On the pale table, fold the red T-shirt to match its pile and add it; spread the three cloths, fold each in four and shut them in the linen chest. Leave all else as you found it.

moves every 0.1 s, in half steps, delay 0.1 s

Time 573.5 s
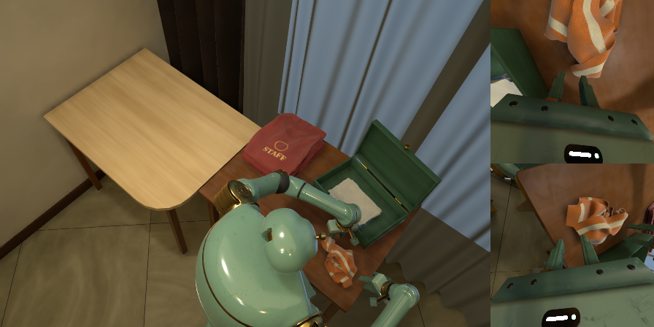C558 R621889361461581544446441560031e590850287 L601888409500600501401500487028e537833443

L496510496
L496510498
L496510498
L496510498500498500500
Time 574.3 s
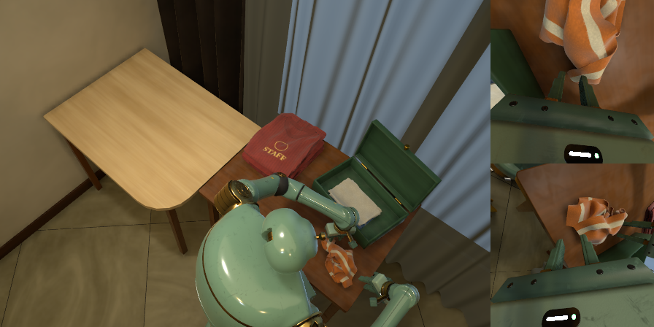C558 R621889361461581544446441560031e590850287 L600893408500600500401500486028e536835442

L498510500
L498510498
L498510498
L498510500500498500500
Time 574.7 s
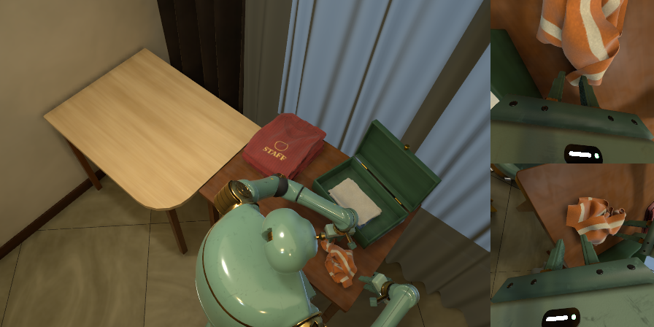C558 R621889361461581544446441560031e590850287 L600895408500600500401500486028e536836441

L498510500
L498510500
L498512500
L498512498
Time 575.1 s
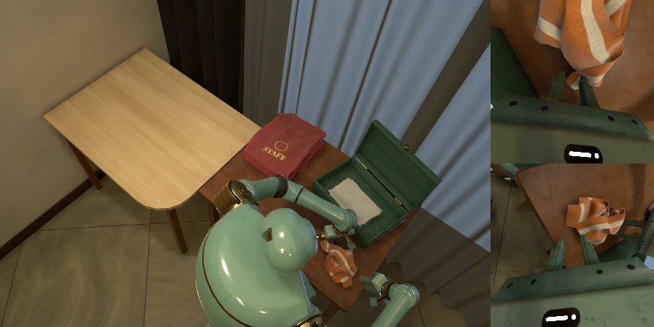C558 R621889361461581544446441560031e590850287 L600898408500600500401500485028e535837440

L498510498
L498508500
L498506500
L500504500
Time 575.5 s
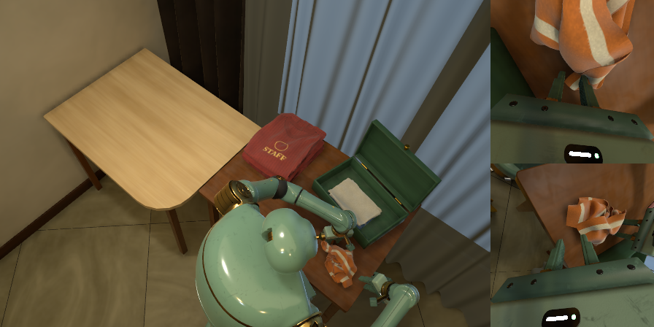C558 R621889361461581544446441560031e590850287 L599900408500600500401500485028e535837440

hold
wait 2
L500500500
L500504500
L498506500
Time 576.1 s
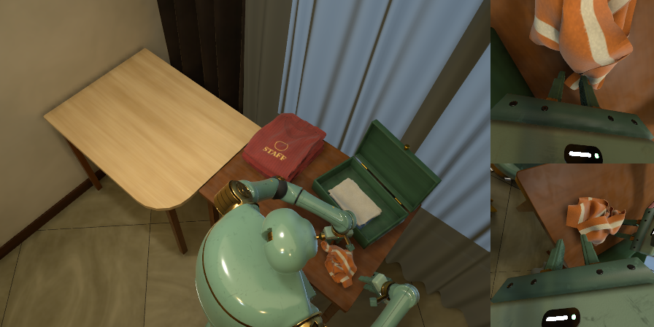C558 R621889361461581544446441560031e590850287 L599901408500600500401500485028e535838439

L498506500
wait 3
L498506500500500502500
L498508500498500510500
R500500500 L500508500497500516500
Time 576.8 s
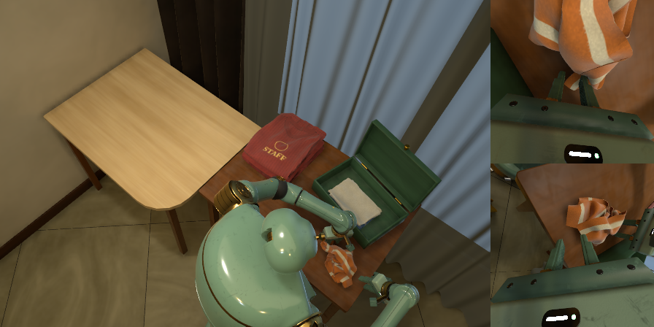C558 R621889361461581544446441560031e590850287 L599901408498600500401498485028e536837438

L500506500499500512500
L498504500498500506494
L494506500500500504500
L492506498500500504490
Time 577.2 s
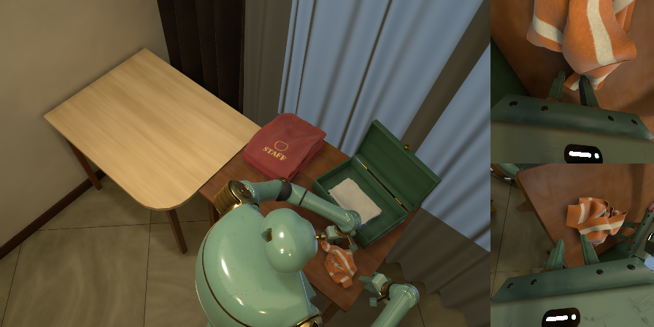C558 R621889361461581544446441560031e590850287 L599901408490600499402490486022e539836437

L490506498
L490506498500500502496
L488506499
L490504500500500502497
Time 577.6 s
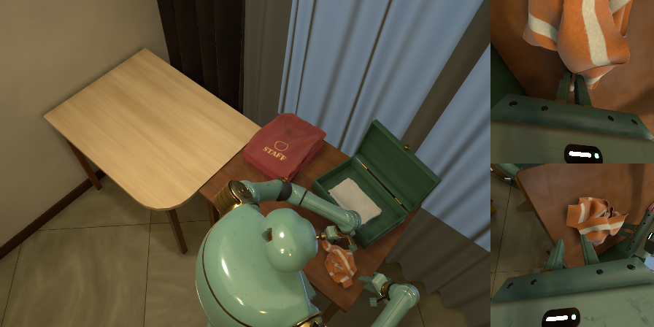C558 R621889361461581544446441560031e590850287 L598901408489599499402489485010e539836437

L490504500498500504500
L492506500
L494506500500500502500
L494506500
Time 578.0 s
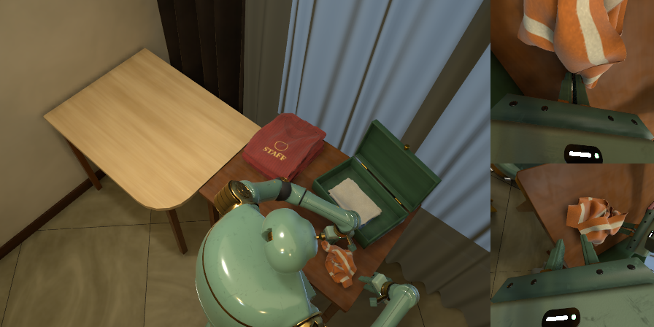C558 R621889361461581544446441560031e590850287 L597901407488599498402488486005e538836437

L494506500500500502500
hold
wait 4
L496502500
L492490500502494498500
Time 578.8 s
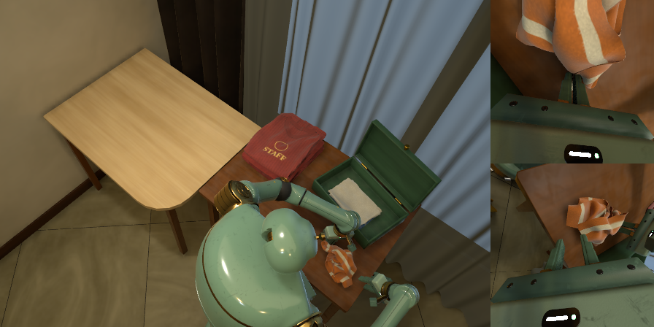C558 R621889361461581544446441560031e590850287 L597901407487599498402487486005e538836437

L488476503502488494495
L482460501502486492500
L480452499504486492500
L480450497504486492500
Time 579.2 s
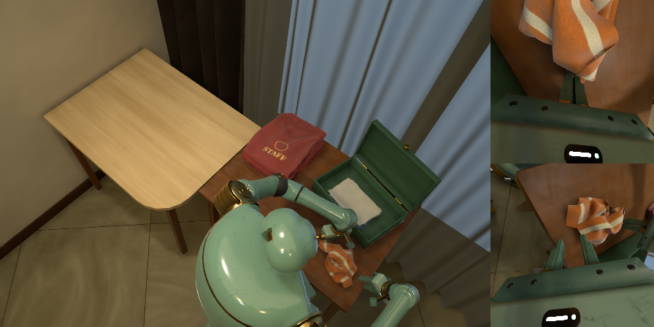C558 R621889361461581544446441560031e590850287 L593894407493600499403493476002e534835443

L482452497502486494500
L482454495500486494500
L482458495500488494500
L484466497502490496500
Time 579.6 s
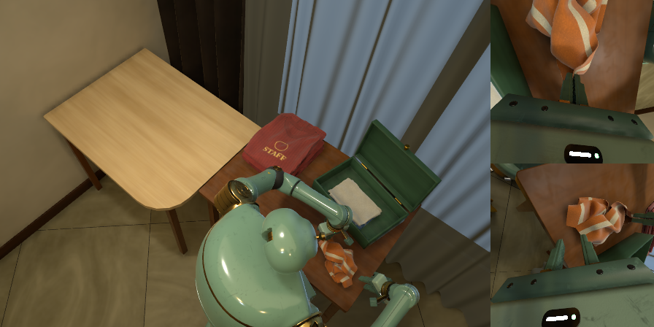C558 R621889361461581544446441560031e590850287 L589884406498600499406498467002e532831449

L490478496502494498500
L494488498500496500500
hold
hold
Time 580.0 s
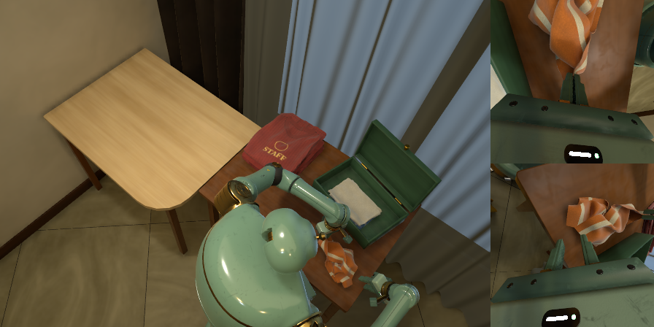C558 R621889361461581544446441560031e590850287 L588881406499600500407499463002e531830451

hold
hold
R496500502496500496500
R494500504490500490500 L500500498
R490500508483500485500e495504512
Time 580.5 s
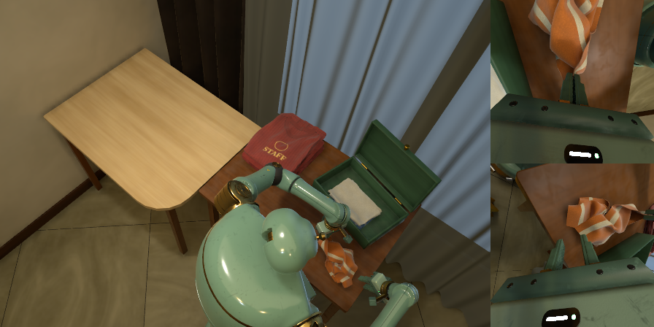C558 R621890361462582542445443562031e590850287 L588881406499600500407499463002e531830451

R489502513479500481500
R485502515477500479500
R487502515477500479500
R485502515477500479500
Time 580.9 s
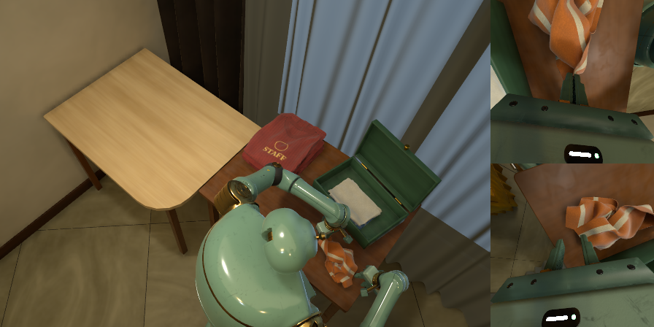C558 R618890365477594527438465570031e590850291 L588881406499600500407499464002e532830450

R483506513475500479500
R481508515477500479500
R481512517477500481500
R487514513479500483500
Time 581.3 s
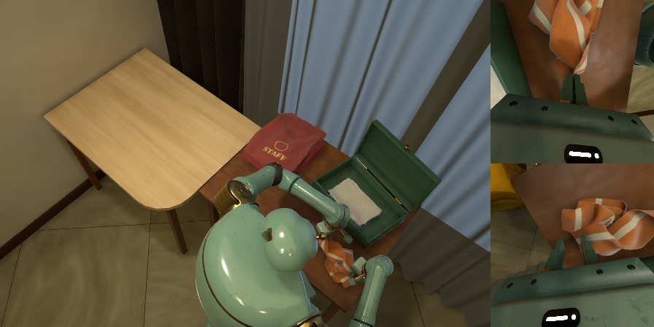C558 R615892367490599511435485574031e590850295 L588881406499600500407499464002e532830450

R496516506483500485500
R500516502490500490500
R504516500494500494500
R510514502
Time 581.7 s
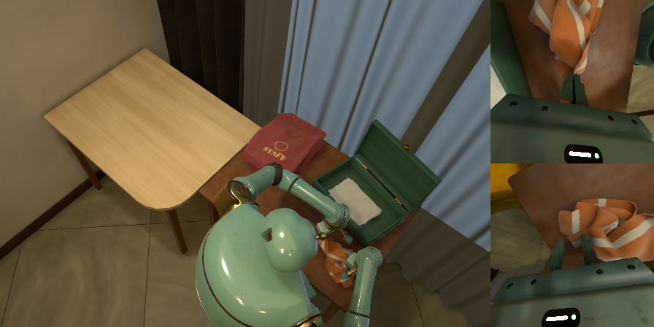C558 R614895369499600500434499575031e590850301 L588881406499600500407499464002e532830450

R514510503
R516506503
R516506503
R512508503
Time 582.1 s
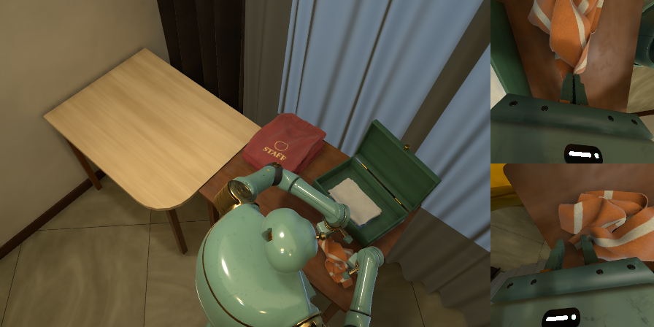C558 R617898369500600500434500575031e591849302 L588881406499600500407499464002e532830450

R508512502
R504510502
R502508500
hold
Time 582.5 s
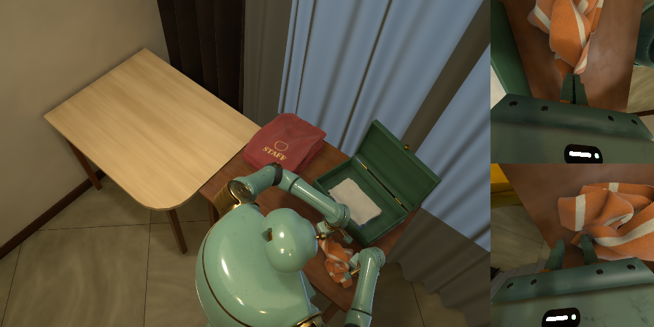C558 R619900370500600500434500575031e591849303 L588881406499600500407499464002e532830450

hold
R500500500
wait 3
R500502500
R500504500
